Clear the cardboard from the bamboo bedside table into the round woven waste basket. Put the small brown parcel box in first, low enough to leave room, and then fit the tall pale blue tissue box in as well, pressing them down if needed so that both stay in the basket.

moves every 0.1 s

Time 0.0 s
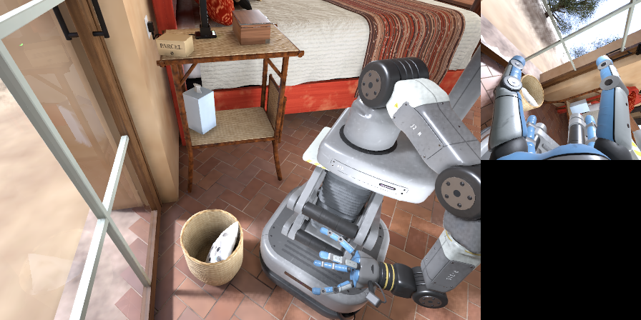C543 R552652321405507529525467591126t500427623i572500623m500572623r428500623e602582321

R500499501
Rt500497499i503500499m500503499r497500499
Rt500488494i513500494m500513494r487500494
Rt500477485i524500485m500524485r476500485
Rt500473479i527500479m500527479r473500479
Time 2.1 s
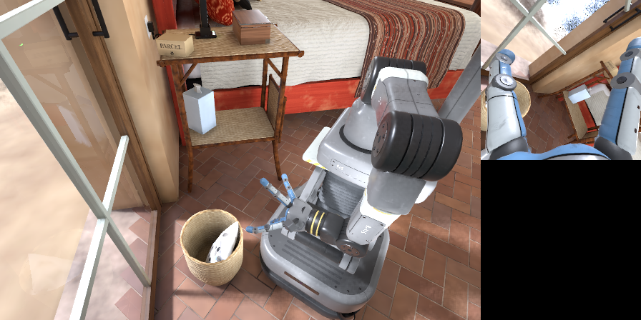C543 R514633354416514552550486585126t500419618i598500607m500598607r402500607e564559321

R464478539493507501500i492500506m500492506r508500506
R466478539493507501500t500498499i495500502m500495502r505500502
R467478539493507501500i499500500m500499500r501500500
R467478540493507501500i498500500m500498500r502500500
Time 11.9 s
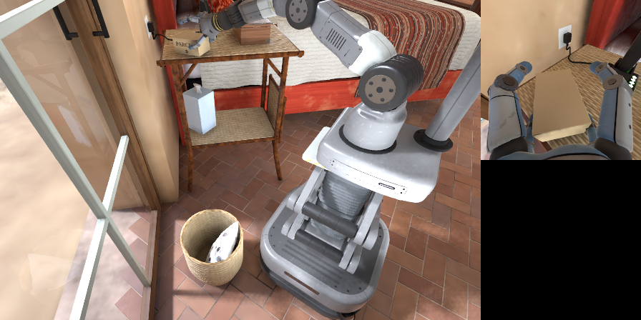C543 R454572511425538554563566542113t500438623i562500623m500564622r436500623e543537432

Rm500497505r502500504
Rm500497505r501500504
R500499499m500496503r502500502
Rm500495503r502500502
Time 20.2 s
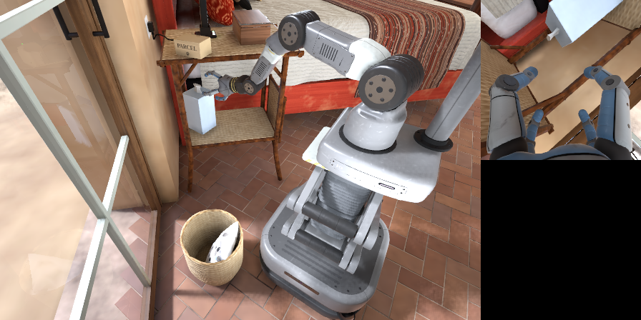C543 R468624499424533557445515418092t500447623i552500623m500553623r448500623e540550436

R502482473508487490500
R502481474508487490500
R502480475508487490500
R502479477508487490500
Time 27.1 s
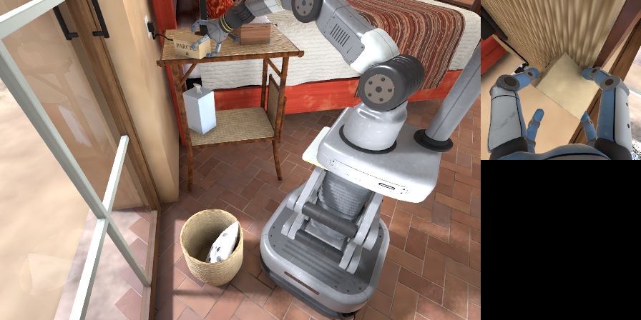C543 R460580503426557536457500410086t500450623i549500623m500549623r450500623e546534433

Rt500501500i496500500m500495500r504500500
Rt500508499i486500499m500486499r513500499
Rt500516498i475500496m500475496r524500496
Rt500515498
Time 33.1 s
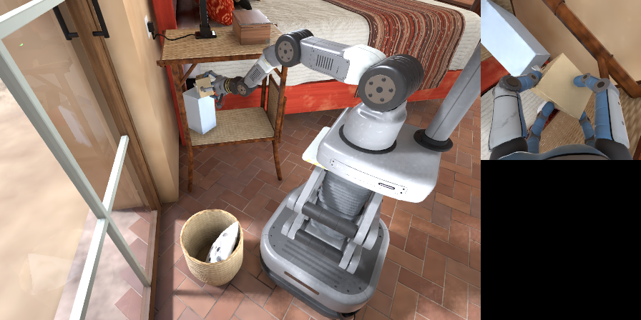C543 R462627507426529560478404519073t500455623i534500623m500542623r476500619e539564437

R500512500t499521496i493498499m491474492r511498496e500515500
R500514500t499521496i493498499m491474492r511498496
R500507500501500501500t499521496i493498499m491474492r512498496e500510499
Rt499521496i493498499m491474492r512498496
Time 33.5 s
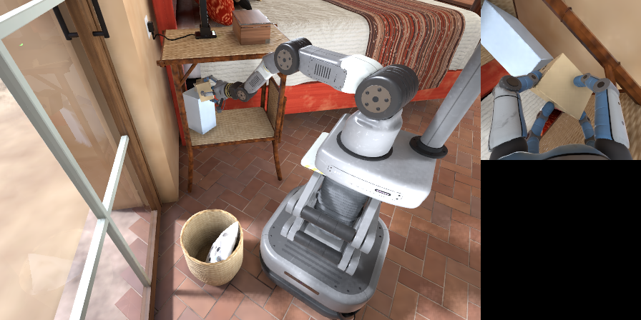C543 R462633508426529561478404519073t500455623i534500623m500542623r476500619e539570437

Rt499521496i493498499m491474492r512498496
Rt499521496i493498499m491474492r511498496
Rt499521496i493498499m491474492r511498496
R501499499t499521496i493498499m491474492r512498496
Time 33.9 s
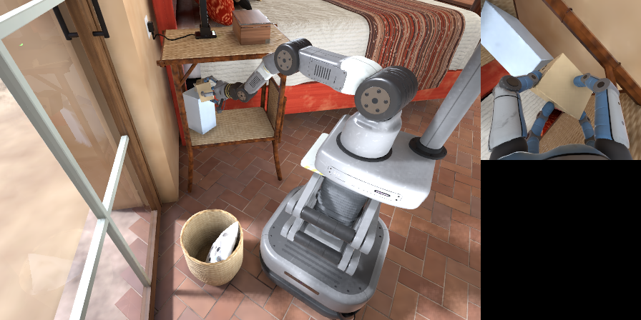C543 R462632508426529561478404518073t500455623i534500623m500542623r476500619e539570437

R499499501t499521496i493498499m491474492r512498496
R494500505500501500500t499521496i493498499m491474492r512498496
R489502509500501499500t499521496i493498499m491474492r512498496
R487504510t499521496i493498499m491474492r512498496
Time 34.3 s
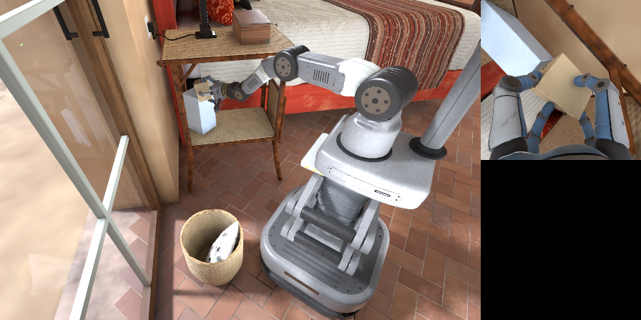C543 R459633510427530561477405519073t500455623i534500623m500542623r476500619e539575436

R489504510t499521496i493497499m491474492r512498496
R492504507t499521496i493497499m491474492r512498496
R496504504t499521496i493497499m491474492r512498496
R498504502t499521496i493497499m491474492r512498496
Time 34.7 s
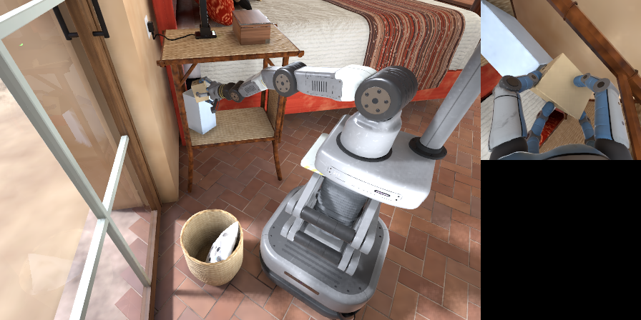C543 R455636513427530561477405519073t500455623i534500623m500542623r476500619e539587435

R500503501t499521496i493497499m491474492r512498496
Rt499521496i493497499m491474492r512498496
Ri493497499m491474492r512498496
R500500500500500499500t499521495i493497498m491474492r512498495
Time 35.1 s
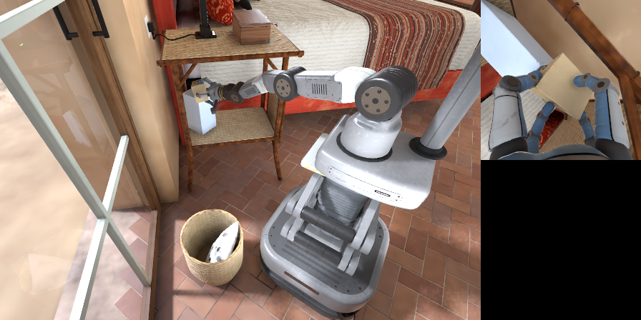C543 R455637513427529561477404519073t500455623i534500623m500542623r476500619e540590435

Rt499521495i493497498m491474492r512498495
Ri493497499m491474492r512498496
Rt499521496i493497499m491474492r511498496
Rt499521496i493497499m491474492r511498496
Rt499521496i493497499m491474492r511498496
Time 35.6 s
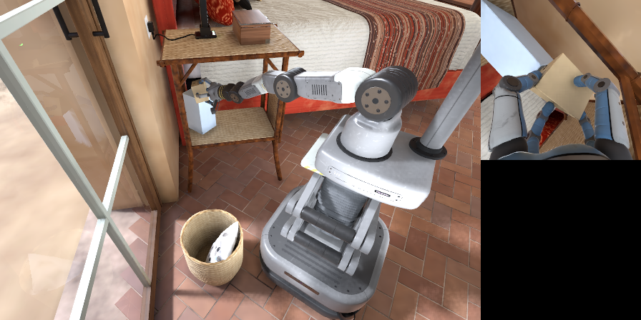C543 R455637513427530561477404518073t500455623i534500622m500542623r476500619e540591434

R501499499t499521496i493497499m491474492r511498496
R503499497t499521495i493497499m491474492r511498496
R506500495500500501500t499521495i493497499m491474492r511498495
R509500493t499521495i493497499m491475492r511497496
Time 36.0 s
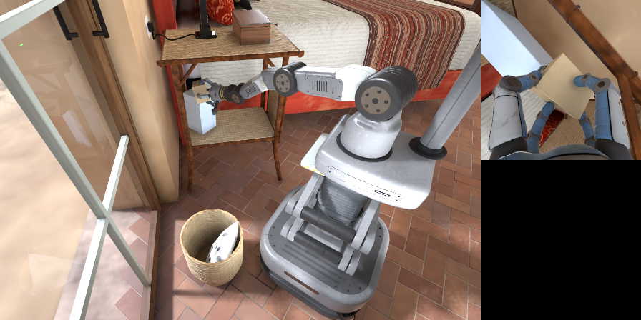C543 R457637512426528561478404518073t500455623i534500622m500542623r476500619e540587435

R512500491t499521495i493497499m491475492r511497496
R514500488500500501500t499521495i493497499m491475492r511497496
R516502486501500501500i493497499m491475493r511497496
R518503485501500501500t499521496i493497499m491475493r511497496
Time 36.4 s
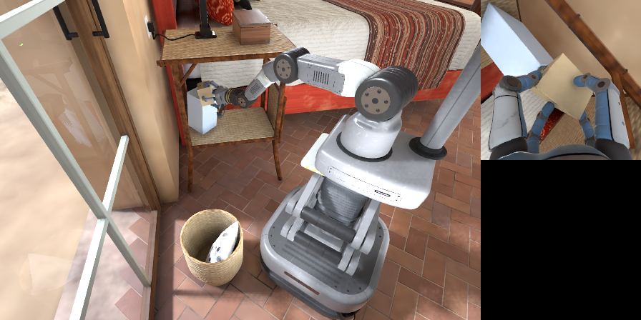C543 R463638507426526562480403516073t500455623i534500622m500542623r476500619e539576437

R519504485501500501500t499521496i493497499m491475493r511497496
R520506484501500501500t499521496i493497499m491475493r511497496
R521507483501500501500i493497499m491475493r511497496
R521509483501500502500t499521495i493497499m491475493r511497496
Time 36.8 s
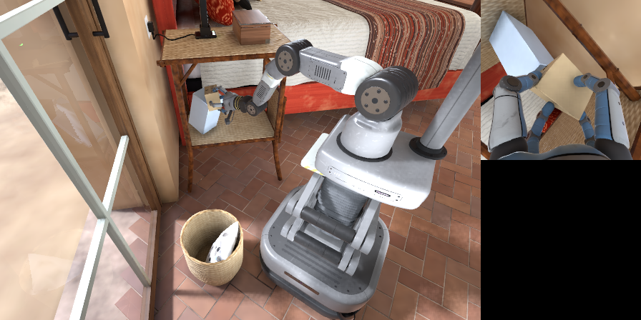C543 R471640501425523562482403514073t500455623i534500623m500542623r476500619e540571438

R520510484t499521495i493497499m491475493r511497496
R519511484501500501500t499521495i493497499m491475493r511497496
R519512484501500502500t499521495i493497499m491475493r511497496
R518512485t499521496i493497499m491475493r511497496
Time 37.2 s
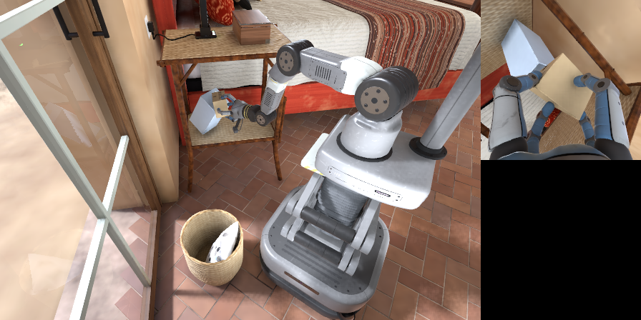C543 R482646493425519563485402512073t500455623i534500623m500542623r476500619e541572438

R517511486501500501500t499520496i493497499m491475493r511497496
R517509486t499520496i493497499m491475493r511497496
R517507487501499501500t499521496i493497499m491475493r511497496
R517506487i493497499m491475493r511497496
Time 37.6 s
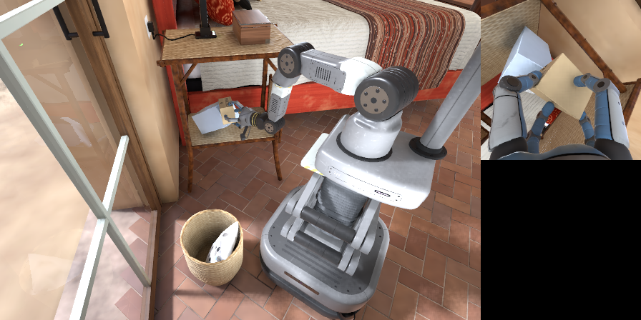C543 R489650487425519563485402511073t500455623i534500623m500542623r476500619e542574440

R516504486500500501500t499521496i493496499m491475493r511497496
R516501486t499520496i493496499m491475493r511497496
R517498485t499520496i493496499m491475493r511497496
R516494483i493496499m491475493r511497496
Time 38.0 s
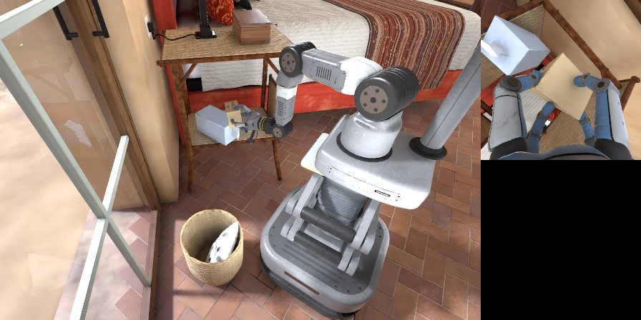C543 R497651481425518563486402512073t500455623i534500623m500542623r476500619e543573441

R515490482t499521496i493496499m491475493r511497496
R513487482i493496499m491475493r511497496
R509488486t499521496i493496499m491475493r511497496
R504493493t499520496i493496499m491475493r511497496
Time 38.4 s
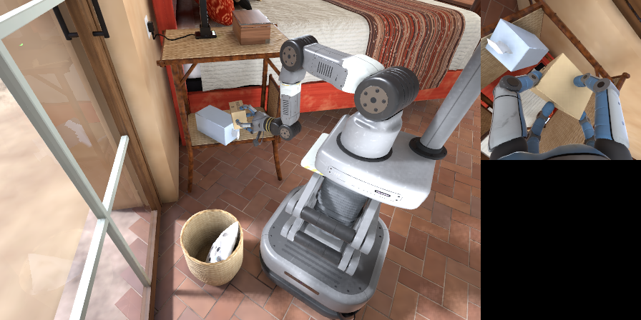C543 R502647474425518563486402512073t500455623i534500623m500542623r476500619e543569440

R501497498t499520496i493496499m491475493r511497496
Rt499521496i493496499m491475493r511497496
Ri493496499m491475493r511497496
Rt499521496i493496499m491475493r511497496
Rt499520496i493496499m491475493r511497496
R500500500t499520496i493496499m491475493r511497496
Ri493496499m491475493r511497496
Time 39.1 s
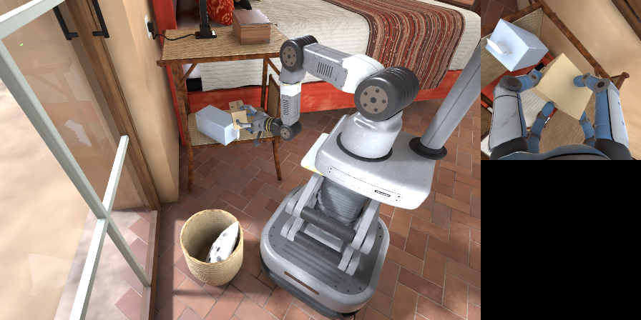C543 R502647474425518563486402512073t500455623i534500623m500542623r476500619e543569440

Rt499521495i493496498m491475492r511497496
Rt499521495i493496498m491475492r511497496
Rt499521496i493496499m491475493r511497496
Rt499520496i493496499m491475493r511497496
R500500509500501500500t499520496i494496499m491475493r511497496
R499501521498503499500t499520496i493496499m491475493r511497496
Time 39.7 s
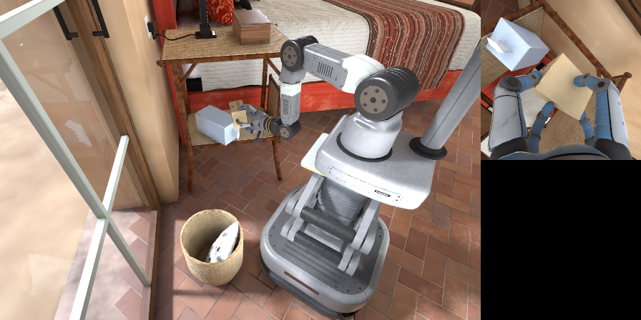C543 R501647477425519564486402513073t500455623i534500622m500542623r476500619e544569441

R498502533496505499500t499521496i493496499m491475493r511497496
R497502542495506498500t499521496i493496499m491475493r511497496
R497502549495507498500t499520496i494496499m491475493r511497496
R497503551494507498500t499520496i494496499m491475493r511497496
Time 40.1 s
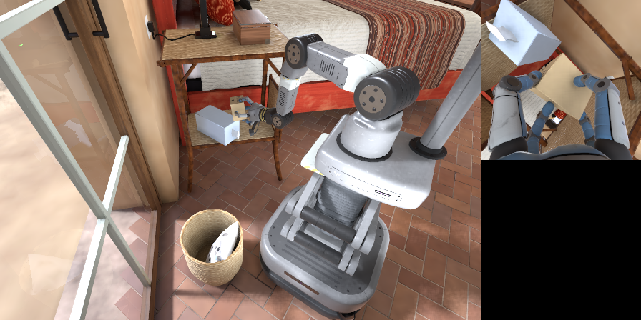C543 R500649497432526569484404522073t500455623i534500623m500542623r476500619e547568443

R497504551494507497500t499520496i494496499m491475493r511497496
R495504548495507497500t499520496i494496499m491475493r511497496
R492506540496505498500t499521495i494496499m491475493r511496496
R490508533496503498500t499521495i494496499m491475493r511496496
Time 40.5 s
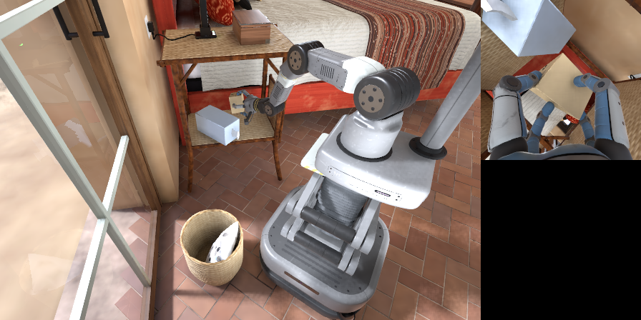C543 R497653516439534571483406530073t500455623i534500623m500542623r476500619e550574445

R487510528497502498500t499521496i494496499m491475493r511496496
R485511525498501498500t499520496i494496499m491475493r511496496
R487511519t499520496i494496499m491475493r511496496
R490510511499500499500t499520496i494496499m491475493r511496496
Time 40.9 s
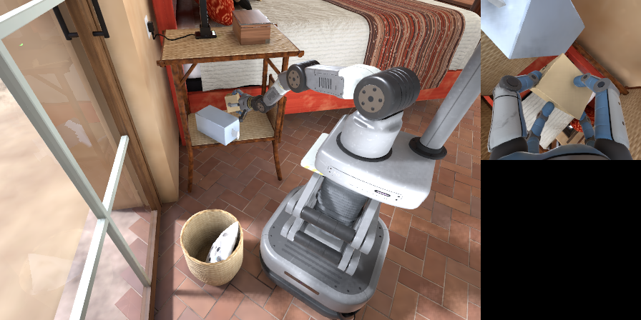C543 R491658526441538571481408534073t500455623i534500623m500542623r476500619e551588444

R493511504t499521496i494496499m491475493r511496496
R496510500t499521496i494496499m491475493r511496496
R498506499t499520496i494496499m491475493r511496496
R499501499t499520496i494496499m491475493r511496496
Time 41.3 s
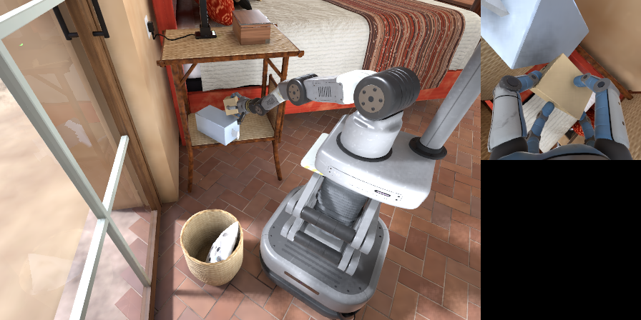C543 R489662527441539571480408535073t500455623i534500623m500542623r476500619e552598441

Rt499521496i494496499m491475493r511496496
Rt499521495i494496499m491475493r511496496
Rt499521496i494496499m491475493r511496496
Rt499520496i494496499m491475493r511496496
R500499498t499520496i494496499m491476493r511496496
R498500493t499521496i494496499m491476493r511496496
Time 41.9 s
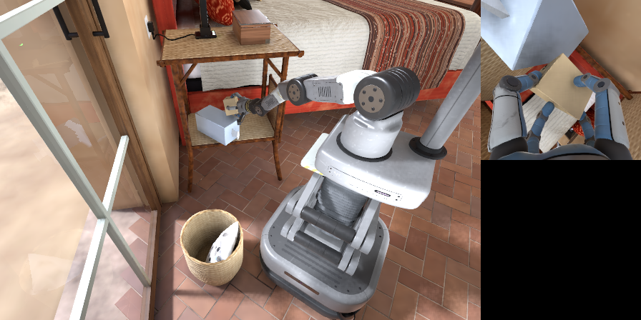C543 R489662526441539571480408535073t500455623i534500623m500542623r476500619e552598441

R497501488t499521495i494496499m491476493r511496496
R500500485t499521495i494495499m491476493r511496496
R503500483t499520496i494495499m491476493r511496496
R505500483t499520496i494495499m491476493r511496496
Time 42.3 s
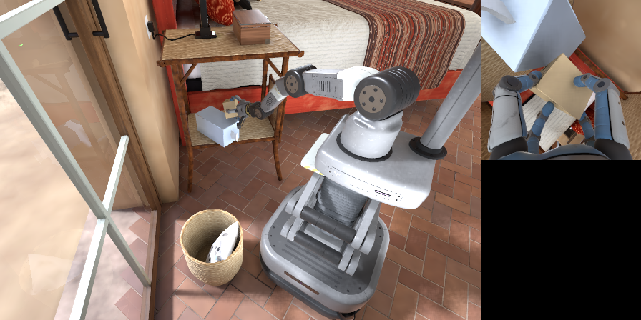C543 R489663520441539571481408534073t500455623i534500623m500542623r476500619e549591442

R506500484t499521495i494495499m491476493r511496496
R506500484t499521495i494495499m491476493r511496496
R506499484t499521495i494495499m491476493r511496496
R506499484t499521495i494495499m491476493r511496496
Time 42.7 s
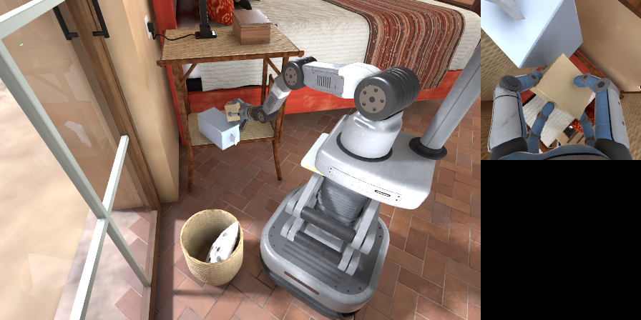C543 R492663514441538571481408534073t500455623i534500623m500542623r476500619e548585442

R506499485t499520495i494495499m491476493r511496496
R505499487t499520495i494495499m491476493r511496496
R504499490t499521495i494495499m491476493r511496496
Rt499521495i494495499m491476493r511496496
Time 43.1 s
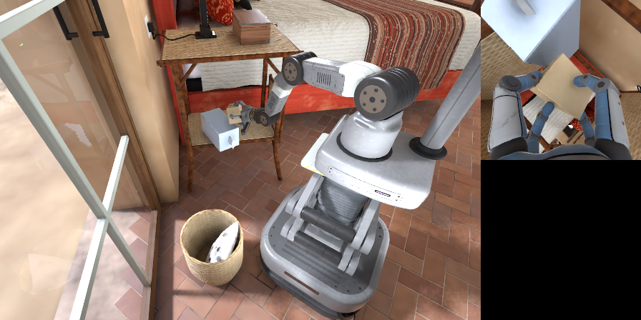C543 R494663508441539571481408534073t500455623i534500623m500542623r476500619e547581442

Ri494495499m491476493r511496496
Rt499520496i494495499m491476493r511496496
Rt499520496i494495499m491476493r511496496
R500495499t499521495i494495499m491476493r511496496
R501486500t499521495i494495499m491476493r511496496
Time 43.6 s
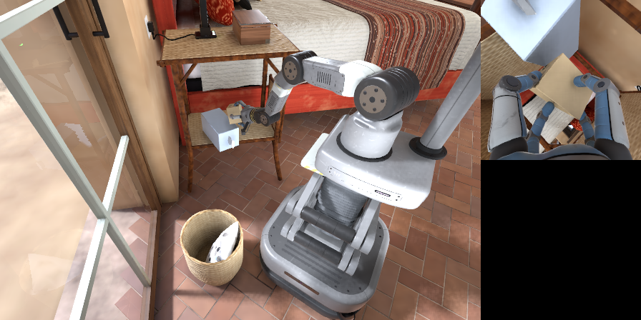C543 R494662508441539571480408534073t500455623i534500623m500542623r476500619e546580442

R497479500501498500500i494495499m491476493r511496496
R484482495503496498500t499520496i494495499m491476493r511496496
R470488489504494496500t499520496i494495499m491476493r511496496
R463494485504492496500t499520496i494495499m491476493r511496496
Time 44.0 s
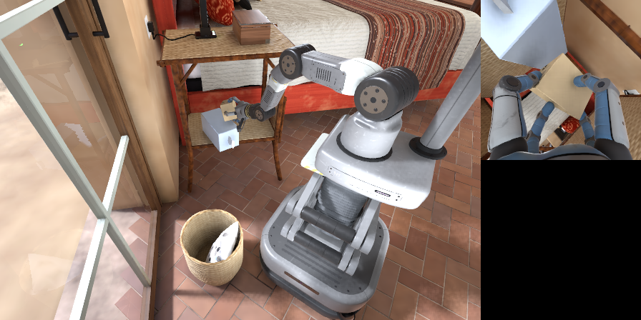C543 R485656505438539568474408529073t500455623i534500623m500542623r476500619e544575441

R461498484505491496500t499521495i494495499m491476493r511496496
R461500484505492496500t499521495i494495499m491476493r511496496
R461499484505492496500t499520496i494495499m491476493r511496496
R462499484504492496500t499520496i494495499m491476493r511496496
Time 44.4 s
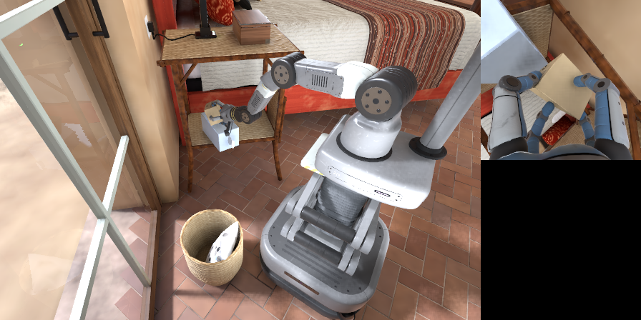C543 R468657497432539563465408519073t500455623i534500623m500542623r476500619e537580435

R466500486504492496500t499520496i494495499m491476493r511496496
R475503490503494497500t499521495i494495499m491476493r511496496
R485507495502497498500t499521495i494495499m491476493r511496496
R493510499t499520496i494495499m491476493r511496496
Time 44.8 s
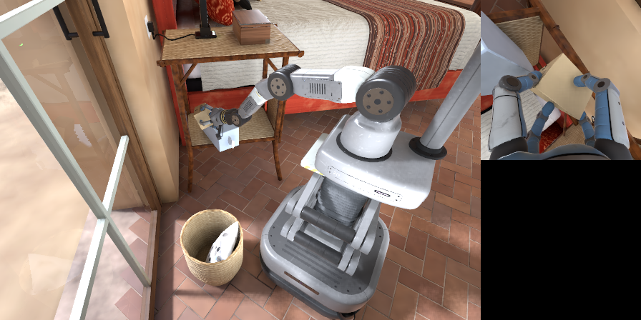C543 R458659494430540559460409514073t500455623i534500623m500542623r476500619e535587430

R498512500501499500500t499520496i494495499m491476493r511496496
R499512501t499520496i494495499m491476493r511496496
R502510502t499521495i494495499m491476493r511496496
R507505503t499521495i494495499m491476493r511496496
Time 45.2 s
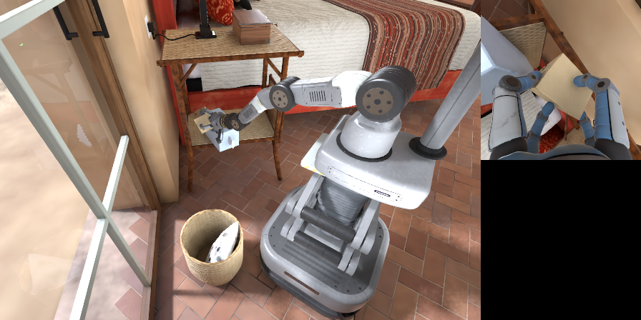C543 R458665494429540559460409513073t500455623i534500623m500542623r476500619e537596429

R511500503t499520496i494495499m491476493r511496496
R513498502t499520496i494495499m491476493r511496496
R514498500t499520496i494495499m491476493r511496496
R515498499t499521495i494495499m491476493r511496496
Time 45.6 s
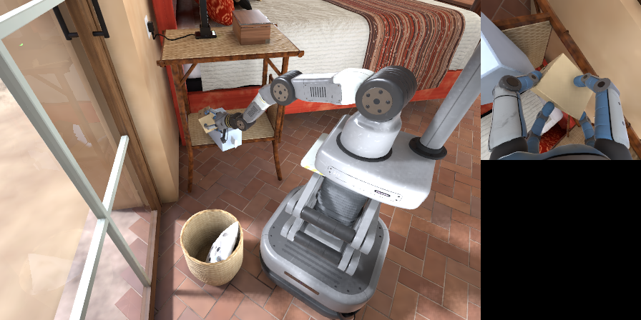C543 R464665495429539559460409513073t500455623i534500622m500542623r476500619e537592431

R515499498t499521495i494495499m491476493r511496496
R515499497i494495499m491476493r511496496
R515499496t499520496i494495499m491476493r511496496
R514499497t499520496i494495499m491476493r511496496
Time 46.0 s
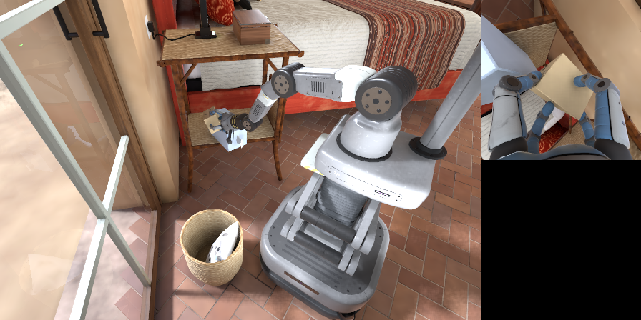C543 R470665494429539559460409512073t500455623i534500622m500542623r476500619e538587434

R513499497i494495499m491476493r511496496
R512499497t499521495i494495499m491476493r511496496
R509498498t499521495i494495499m491476493r511496496
Rt499521495i494495499m491476493r511495496
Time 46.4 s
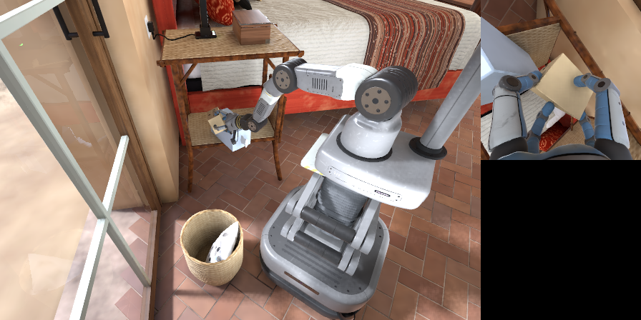C543 R475665493429539559460409513073t500455623i534500622m500542623r476500619e539584435

Ri494495499m491476493r511495496
Ri494495499m491476493r511495496
Ri494495499m491476493r511495496
R499495498i494495499m491476493r511495496
R494485495i494495499m491476493r511495496
R490480490502497499500t499520496i494495499m491476493r511495496
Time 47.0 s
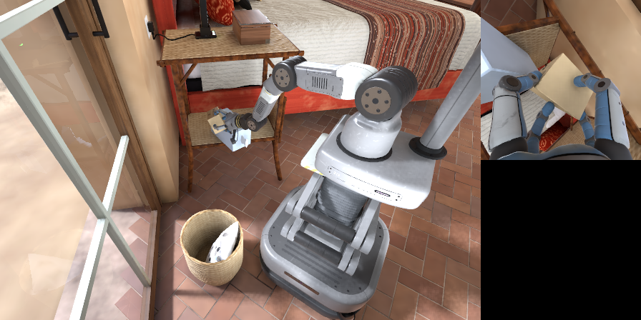C543 R474664493429540559460409513073t500455623i534500622m500542623r476500619e538581435

R491489483506491497500t499520496i494495499m491476493r511495496
R494500478509487496500t499520496i494495499m491476493r511495496
R497508477510485496500i494495499m491476493r511495496
R498511477510484496500i494495499m491476493r511495496
